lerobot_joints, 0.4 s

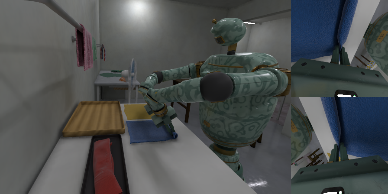R joints 84 26 -89 92 145 -119 17, 391 -95 28, -51 1 -86, 86 1 -51, 7. L joints 99 17 -110 88 151 -98 4, 391 60 28, -52 -1 -85, -85 -1 52, 6. Torso joints 297. Base. Camera 693 702 386, -23 -94 -26, -97 22 6
{"right_j1.pos": 83.8, "right_j2.pos": 25.8, "right_j3.pos": -89.0, "right_j4.pos": 92.3, "right_j5.pos": 145.0, "right_j6.pos": -118.7, "right_j7.pos": 17.4, "right_grip.pos": 6, "left_j1.pos": 99.1, "left_j2.pos": 17.4, "left_j3.pos": -110.4, "left_j4.pos": 88.3, "left_j5.pos": 150.6, "left_j6.pos": -97.7, "left_j7.pos": 3.6, "left_grip.pos": 5, "t1.pos": 296.6, "forward.pos": 0.0, "left.pos": 0.0, "turn_left.pos": 0.0}

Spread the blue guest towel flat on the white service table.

{"right_j1.pos": 83.8, "right_j2.pos": 24.8, "right_j3.pos": -89.7, "right_j4.pos": 89.5, "right_j5.pos": 147.2, "right_j6.pos": -120.0, "right_j7.pos": 16.5, "right_grip.pos": 3, "left_j1.pos": 98.4, "left_j2.pos": 16.6, "left_j3.pos": -110.5, "left_j4.pos": 85.8, "left_j5.pos": 152.9, "left_j6.pos": -99.6, "left_j7.pos": 2.6, "left_grip.pos": 6, "t1.pos": 296.7, "forward.pos": 0.0, "left.pos": -0.1, "turn_left.pos": 0.0}
